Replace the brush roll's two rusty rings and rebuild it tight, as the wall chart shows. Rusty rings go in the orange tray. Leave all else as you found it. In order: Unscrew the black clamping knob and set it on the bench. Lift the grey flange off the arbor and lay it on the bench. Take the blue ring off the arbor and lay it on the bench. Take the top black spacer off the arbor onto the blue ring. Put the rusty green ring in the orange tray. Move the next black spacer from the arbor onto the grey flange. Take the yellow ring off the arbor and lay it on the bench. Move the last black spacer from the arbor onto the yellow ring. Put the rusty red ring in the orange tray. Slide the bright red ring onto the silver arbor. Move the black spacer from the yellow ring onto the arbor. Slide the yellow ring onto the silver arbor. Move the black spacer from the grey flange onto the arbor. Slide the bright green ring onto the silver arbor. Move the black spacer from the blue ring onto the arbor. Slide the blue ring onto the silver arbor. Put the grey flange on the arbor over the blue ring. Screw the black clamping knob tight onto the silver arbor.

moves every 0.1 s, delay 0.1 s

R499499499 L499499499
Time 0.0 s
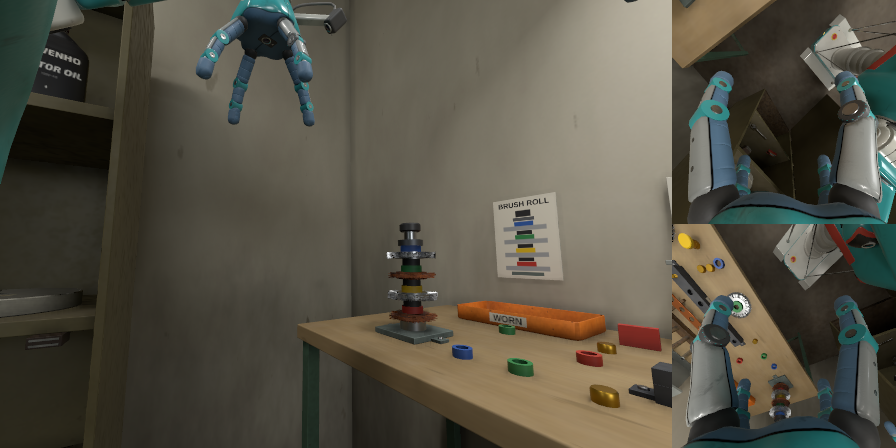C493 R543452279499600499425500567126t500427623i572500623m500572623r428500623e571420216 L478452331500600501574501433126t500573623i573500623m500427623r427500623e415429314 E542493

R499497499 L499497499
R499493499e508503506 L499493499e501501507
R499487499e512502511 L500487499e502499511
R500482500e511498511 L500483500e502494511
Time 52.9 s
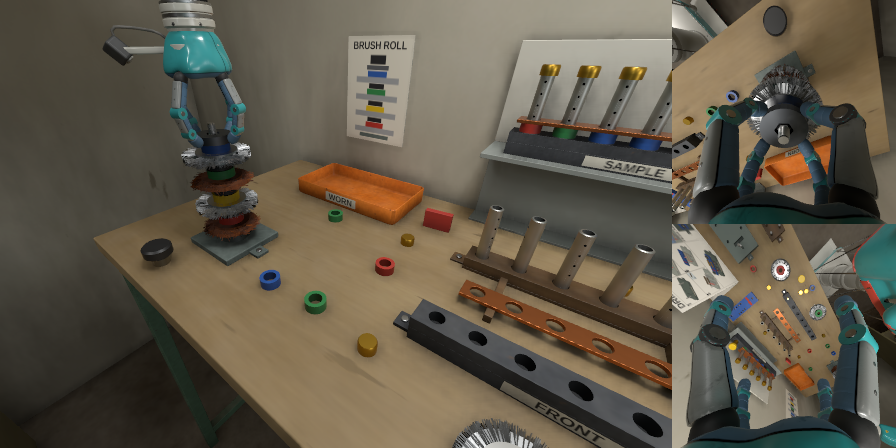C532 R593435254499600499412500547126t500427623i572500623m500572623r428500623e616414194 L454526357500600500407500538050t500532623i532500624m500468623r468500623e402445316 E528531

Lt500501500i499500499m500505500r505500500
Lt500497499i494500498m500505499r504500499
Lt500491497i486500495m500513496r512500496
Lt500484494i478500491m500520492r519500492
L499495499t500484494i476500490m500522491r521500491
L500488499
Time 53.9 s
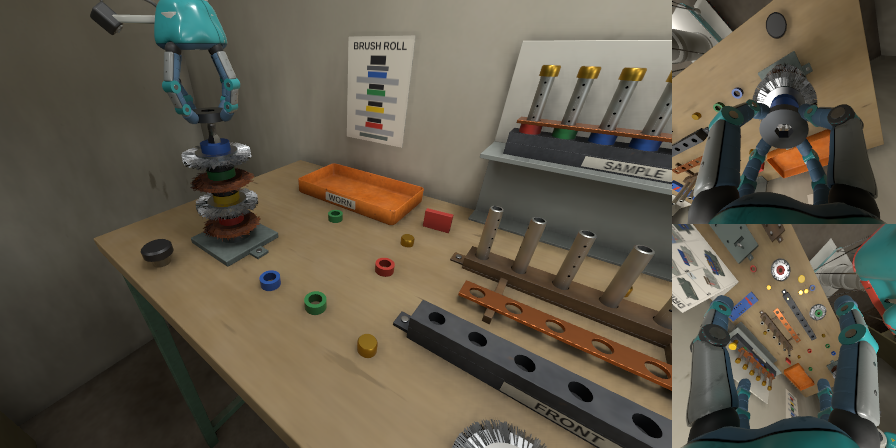C532 R593435254499600499412500547126t500427623i572500623m500572623r428500623e616414193 L454516357500600500408500539045t500530623i529500623m500471623r471500622e401442314 E528531

L502496470500504500500
L504514460500506500500
L504529455500507500500
L504539456500508500500
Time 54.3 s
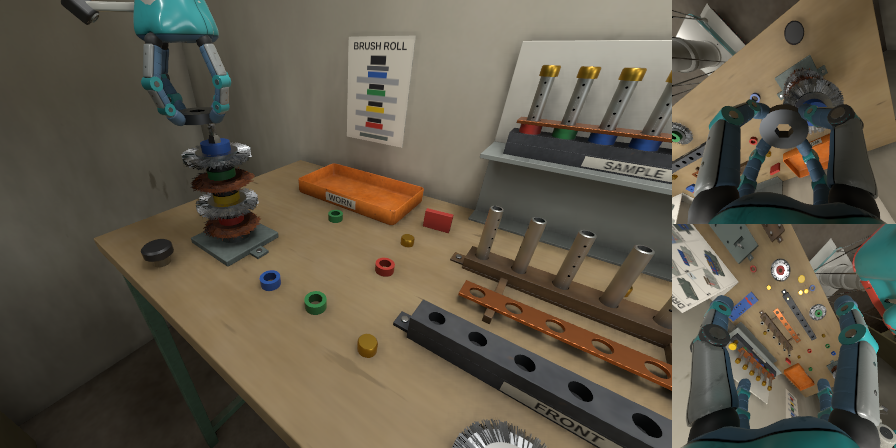C532 R593435254499600499412500547126t500427623i572500623m500572623r428500623e616414193 L456517343500600500411500545045t500530623i529500623m500471623r471500622e397440311 E528531

L503546461500510500500
L503550469500510500500e509515511
L502554476499510500500e516519515
L502557483500509500500e519525517
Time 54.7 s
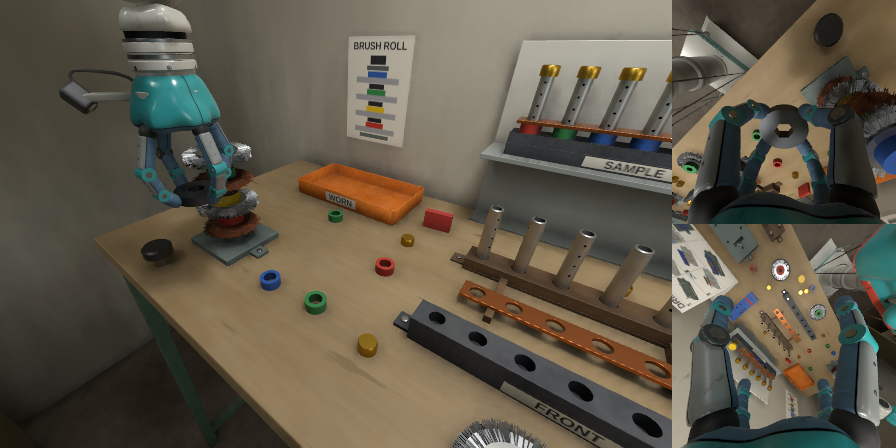C532 R593435254499600499412500547126t500427623i572500623m500572623r428500623e616414193 L458538328500600500418500557045t500530623i529500623m500471623r471500622e398445313 E528531

L501556488500508500500e518529516
L500553492500507500500e520531515
L499544496500505500500e516527511
L500532498e511521507
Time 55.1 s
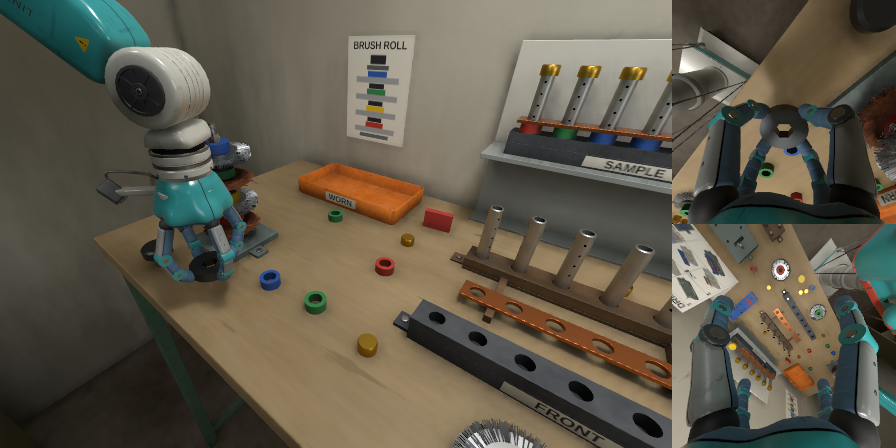C532 R593435254499600499411500547126t500427623i572500623m500572623r428500623e616415193 L458563324500600500425500567045t500529623i529500623m500471623r471500622e406457320 E528531

L500520499e507514504
L500511500
L499507499
hold
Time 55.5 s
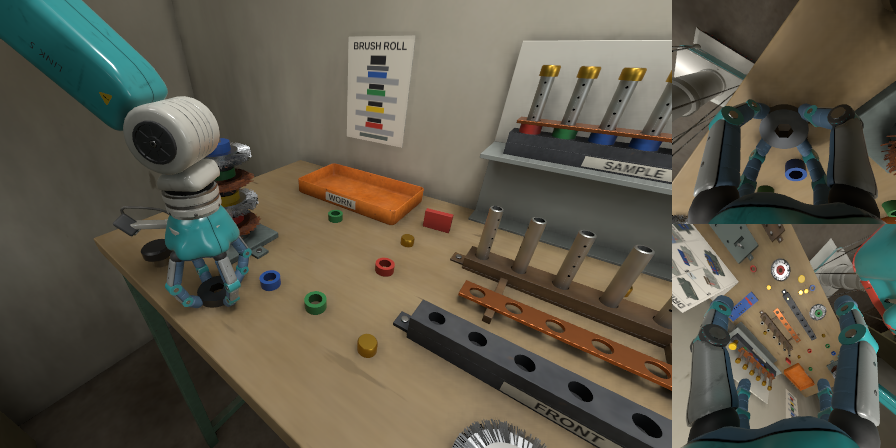C532 R593435254499600499411500547126t500427623i572500623m500572623r428500623e616414194 L458571324500600500426500567045t500529623i529500623m500471623r471500622e410464322 E528531

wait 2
Lt500492498i488501497m500511497r510501497
Lt500501500i499500500m500501500r501500500
L499501499t500502500i501500500m500499500r499500500
Lt500503500i503500500m500497500r498500500
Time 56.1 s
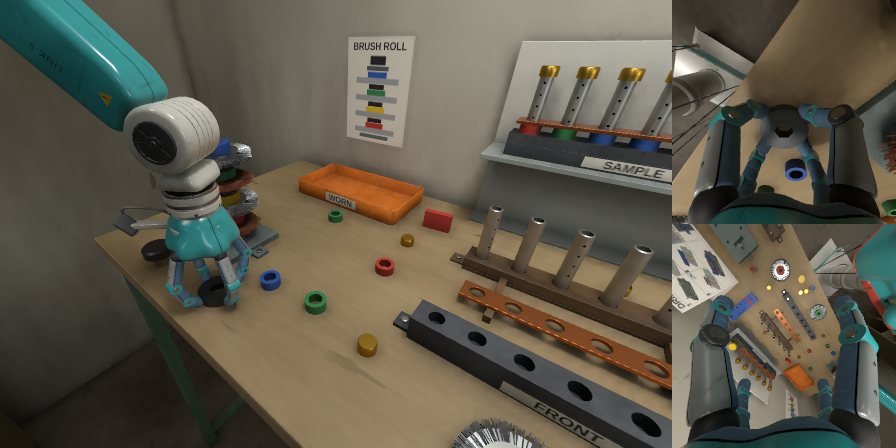C532 R593435253499600499412500547126t500427623i572500623m500572623r428500623e616415194 L459571324500600500426500567047t500531623i530500623m500470623r470500622e410464323 E528531

Lt500503500i504500500m500496500r496500500
L499500499500500500500t500503500
L499491499t500504500i504500500m500496500r496500500
L499479500
L499464501500498500500t500501500i503500500
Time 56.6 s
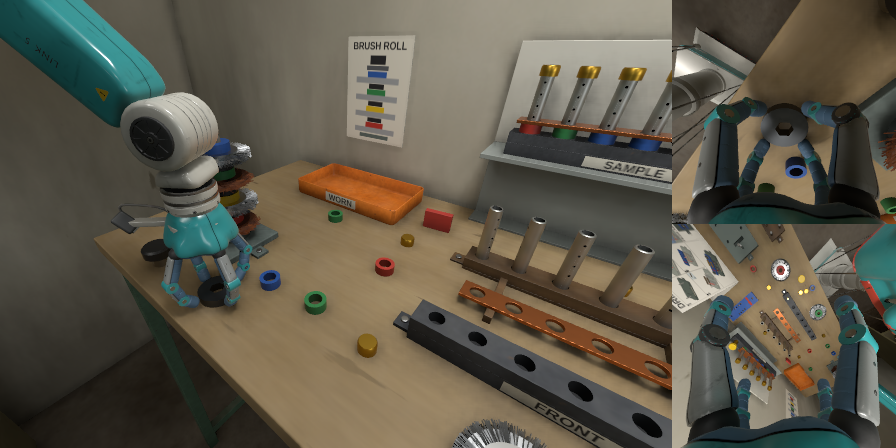C532 R593435254499600499412500547126t500427623i572500623m500572623r428500623e616414193 L458569324500600500426500567055t500535623i534500623m500466623r467500622e409464322 E528531

L499452502500496500500r499500500e486470490
L499444505500495500500r499500501
L499442509500493500500
L498443514500492500500t500500501
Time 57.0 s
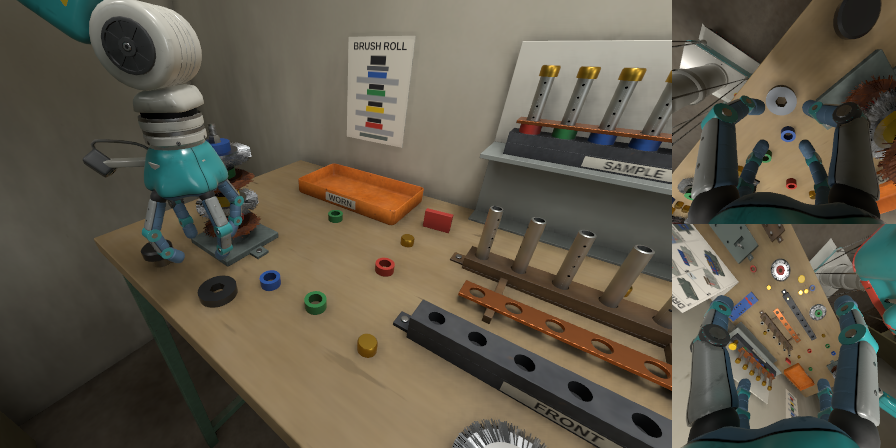C532 R593435254499600499412500547126t500427623i572500623m500572623r428500623e616414194 L458548326500600500422500563057t500535623i536500623m500465623r465500623e403452318 E528531

L498444520500491500500
L497448527499491500500
L497452534499492500500
L496459541500492500500e504488497
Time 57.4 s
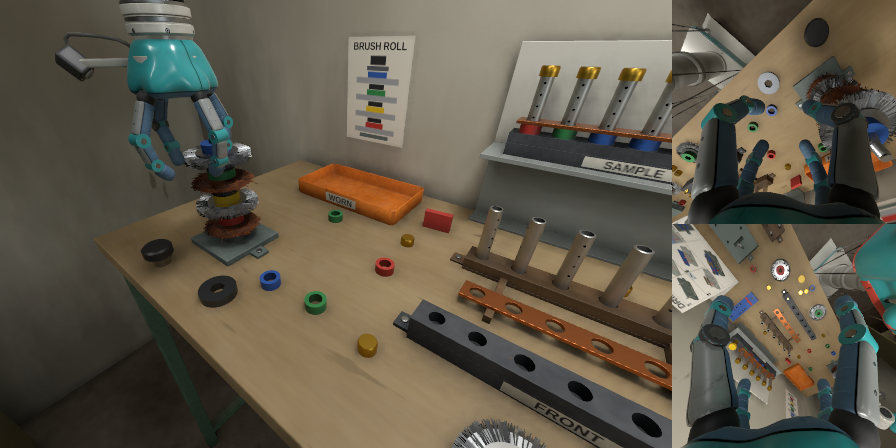C532 R593435254499600499412500547126t500427623i572500623m500572623r428500623e616414194 L457525335500600500414500552057t500535623i536500623m500465623r465500623e396443312 E528531

L496467545501493500500
L496481541501494500500
L496496533500496500500
L497514521500497500500
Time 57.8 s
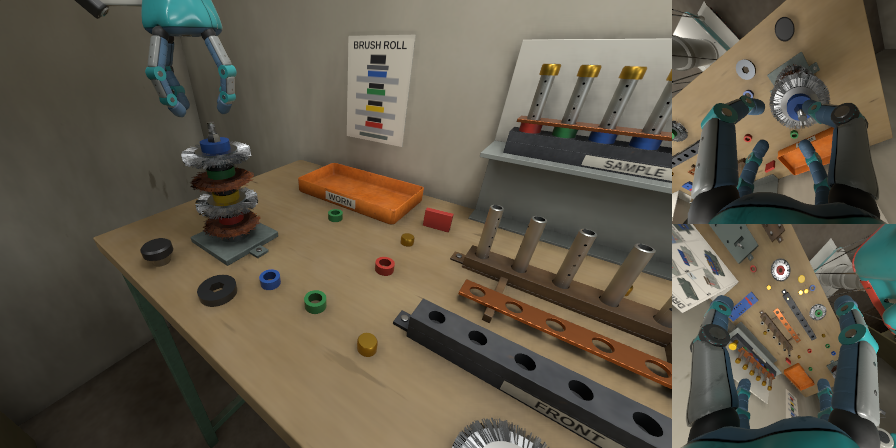C532 R593435254499600499411500547126t500427623i572500623m500572623r428500623e616414194 L455514353500600500410500543057t500535623i536500623m500465623r465500623e399439312 E528531

L499527510
L499529503
L499523500
L499515499
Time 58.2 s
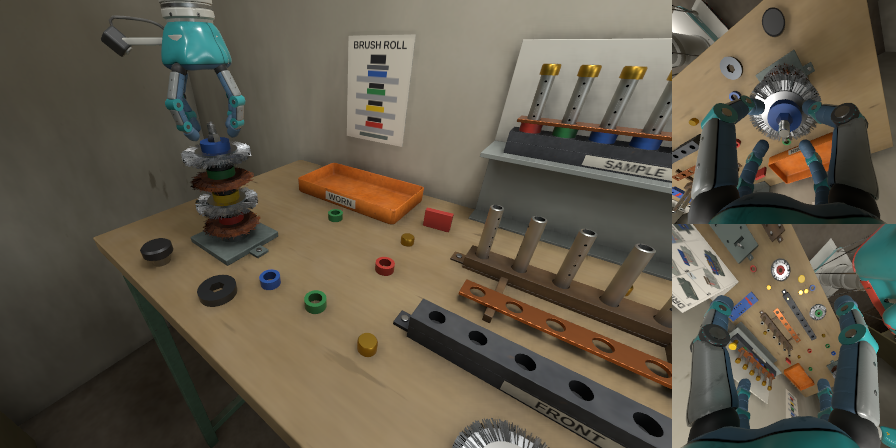C532 R593435254499600499411500547126t500427623i572500623m500572623r428500623e616414194 L454524357500600500409500541057t500535623i536500623m500465623r465500623e402444315 E528531

L500510499
L500504499
hold
hold
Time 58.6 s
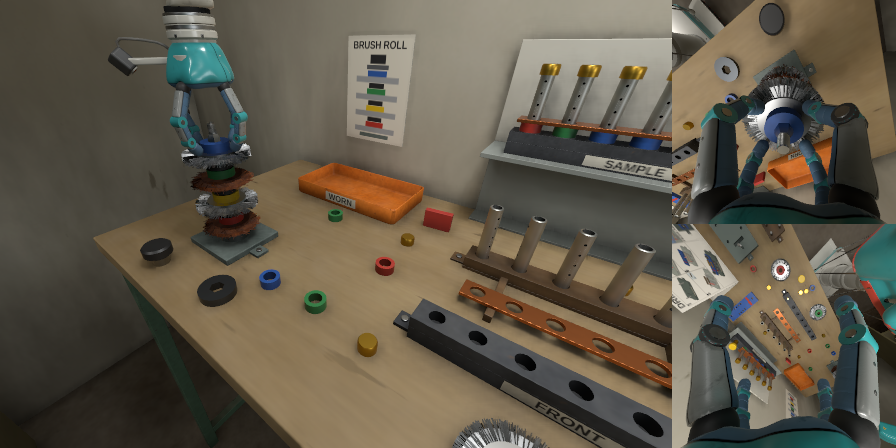C532 R593435254499600499412500547126t500427623i572500623m500572623r428500623e616414194 L454528357500600500409500542057t500535623i536500623m500465623r465500623e403446316 E528531

hold
hold
L500499499
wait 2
L499500499t500495499i496500500m500503500r504500500
Lt500494499m500504500r505500500
L499500499t500495500i495500500r505500500
Lt500496500i496500500m500504500r505500500
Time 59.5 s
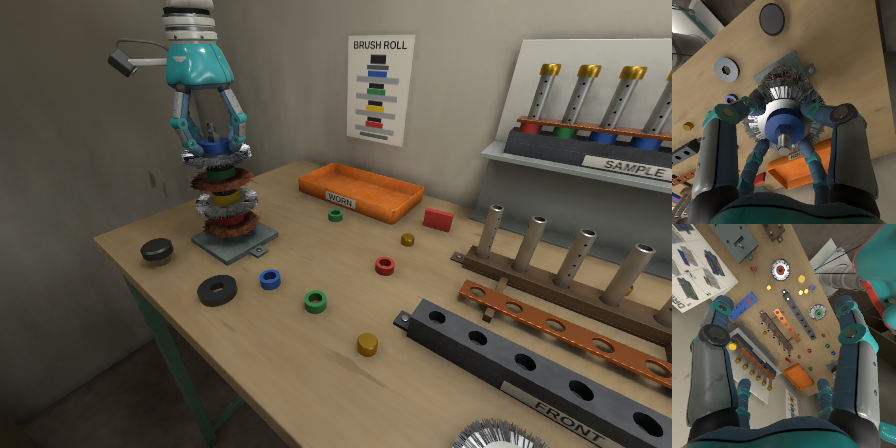C532 R593435254499600499412500547126t500427623i572500623m500572623r428500623e616414194 L454529357500600500409500542052t500532623i534500623m500467623r467500623e403446316 E528531

Lt500496500i496500500m500504500r505500500
Lt500501500i501500500m500504500r501500500
Lt500501500m500504501
Lm500504501
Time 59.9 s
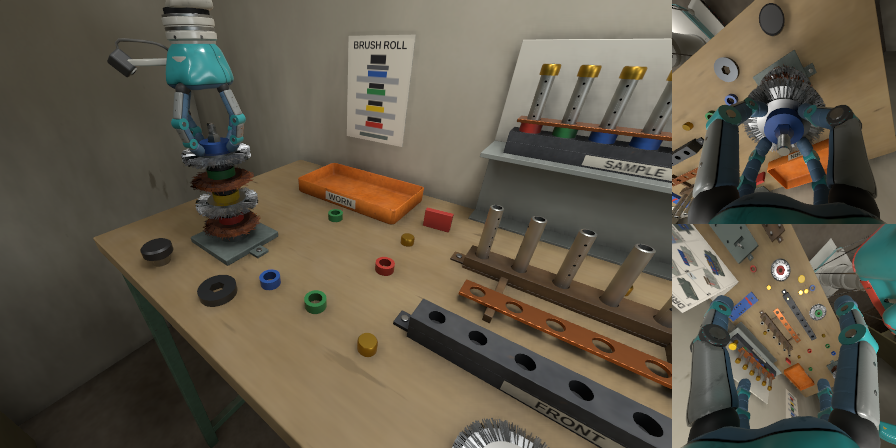C532 R593435254499600499412500547126t500427623i572500623m500572623r428500623e616414194 L454529357500600500409500542045t500530623i532500623m500471623r469500624e403446316 E528531

Lm500504500
Lm500505500
Lt500499500m500501500
L499498500t500493498i491500498m500509497r510500497
L499492500t500488496i483500495m500516493r518500494
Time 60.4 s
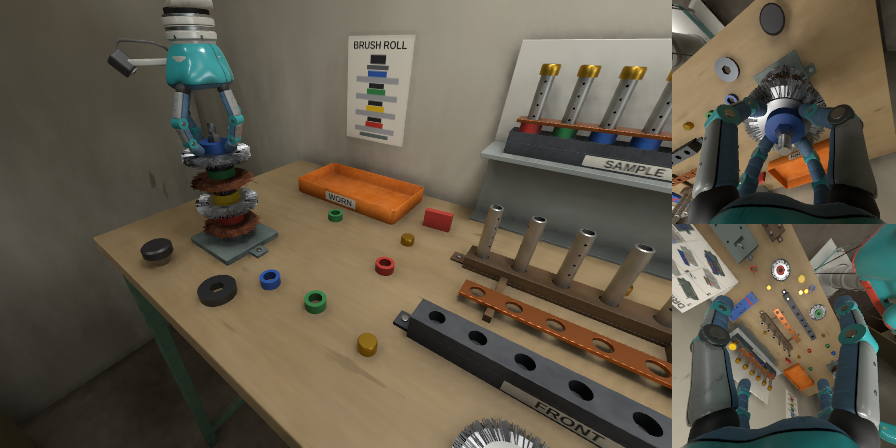C532 R593435254499600499412500547126t500427623i572500623m500572623r428500623e616414194 L454529357500600500409500542042t500530623i533500623m500475623r469500623e403446316 E528531

L499483499t500484494i478500492m500522490r524500491
L499469499t500488495i484500494m500521490r517500493
L499457499i486500494e495484492
L496450500500498500500e494481490
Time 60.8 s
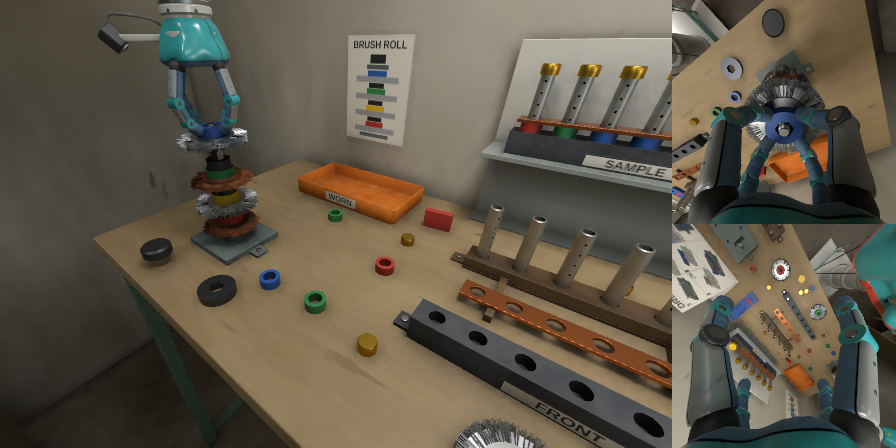C532 R593435254499600499412500547126t500427623i572500623m500572623r428500623e616414193 L454520357500600500409500541035t500525622i525500621m500477623r476500622e402444315 E528531

L492451501500497500500
L481468503500495500500
L469490504500494500500
L458512506500492500500
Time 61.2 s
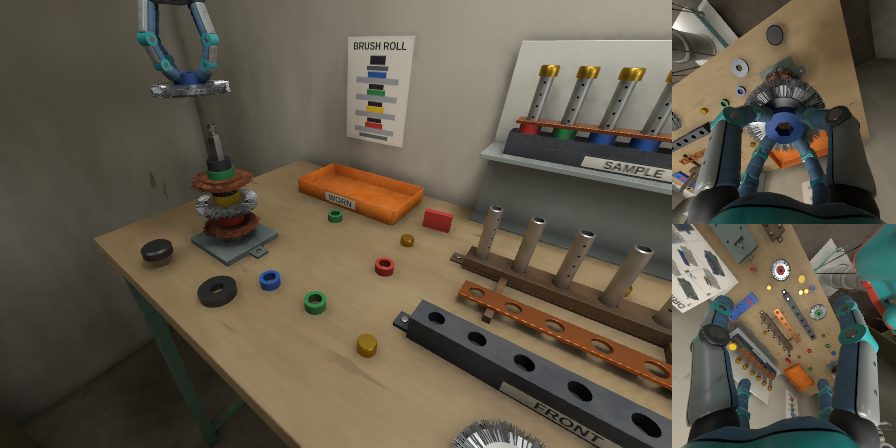C532 R593435254499600499412500547126t500427623i572500623m500572623r428500623e616414194 L448505358500600500407500536035t500525622i525500621m500477622r476500622e398438310 E528531

L453529507500489500500
L454539507500487500500
L458544507500487500500
L465549505500487500500
